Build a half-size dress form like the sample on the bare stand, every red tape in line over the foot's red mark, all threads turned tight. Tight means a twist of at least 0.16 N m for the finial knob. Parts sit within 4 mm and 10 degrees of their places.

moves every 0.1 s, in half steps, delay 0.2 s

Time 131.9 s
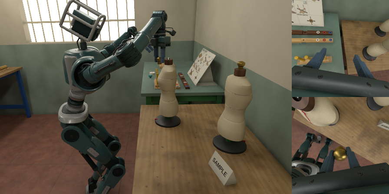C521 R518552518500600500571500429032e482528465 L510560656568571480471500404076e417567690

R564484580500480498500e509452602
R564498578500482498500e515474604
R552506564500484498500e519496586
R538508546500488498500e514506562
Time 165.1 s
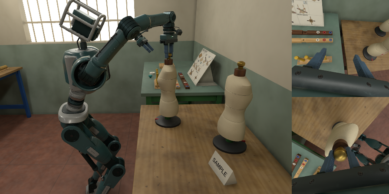C521 R532557550499600499419499441032e480510497 L510561656568571480471500404076e417567690

R500494502504604498500e498498498
R500494502502594498500
R500494502502568498500
R498494502502546496500
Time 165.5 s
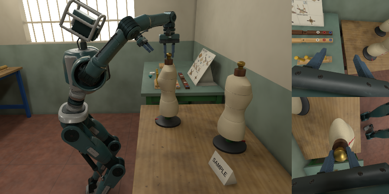C521 R532557550499600500402499519032e480510497 L510560656568571480471500404076e417567690

R498494502500536498500
R500494502500534498500
R500494502500534498500
R498494500500530498500
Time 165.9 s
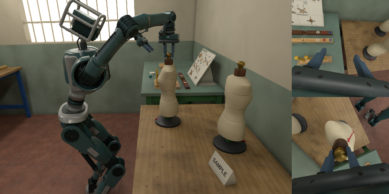C521 R532557550499600500411499546032e478509498 L510560656568571480471500404076e417567690

R498494500500516498500
hold
hold
R498500500500500500500
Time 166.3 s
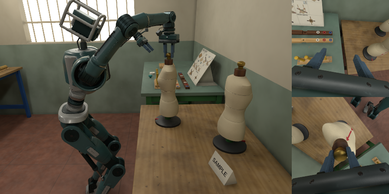C521 R532557550499600500416499555032e478508499 L510560656568571480471500404076e417567690

hold
hold
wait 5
R500500500500500500510
hold
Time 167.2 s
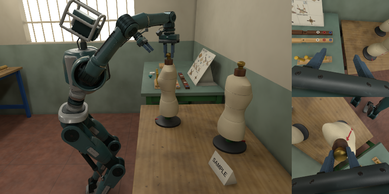C521 R532557550499600500416499555032e478508498 L510560656568571480471500404076e417567690

hold
R500502500
R500502500500496500500
R500498500498464500500
R500496500498420500500
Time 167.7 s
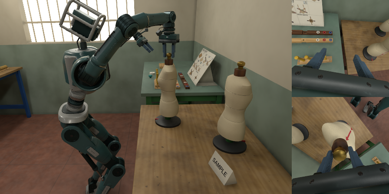C521 R532557550500600500416499555042e478508498 L510560656568571480471500404076e417567690

R500498502498398500500
R500500500498392500500
R500500500498392500500
R500500500498392500500
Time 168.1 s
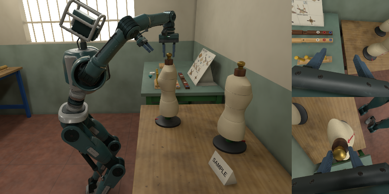C521 R532556550500600500401500487042e481512496 L510560656568571480471500404076e417567690

R500502500498392500500
R500502500498392500500e512514494
R498500500498392502500
R498500500498392502500
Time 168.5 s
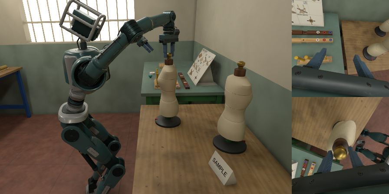C521 R532557550500600500434500425042e484516494 L510560656568571479471500404076e417567690

R500502500498392500500
R500500500498392500500
R500500500498392500500e508512498
R500500502500392500500
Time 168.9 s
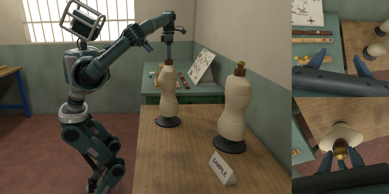C521 R532556550500600500520500402042e487520493 L510560656568571480471500404076e417567690

R500502502500392502500
R500502500498392502500
R500500500498392500500
R500500500498392500500e506508498
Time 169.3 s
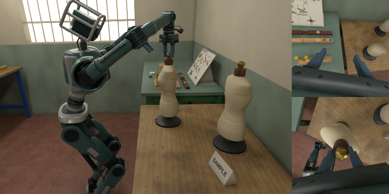C521 R532556550500600500580500440042e489523493 L510560656568571480471500404076e417567690

R500500500498392500500
R500500500500392500500e500498498
R500500500500392502500
R500500500498392500500e500500500
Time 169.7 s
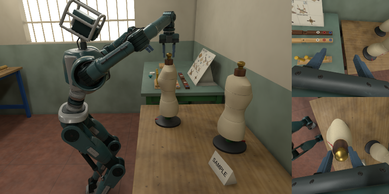C521 R532556550500600500599500517042e490524492 L510560656568571480471500404076e417566690

R500500500498392500500e496496500
R500500500498392500500
R500500500498392500500e502504500
R500500500498390502500e496496500
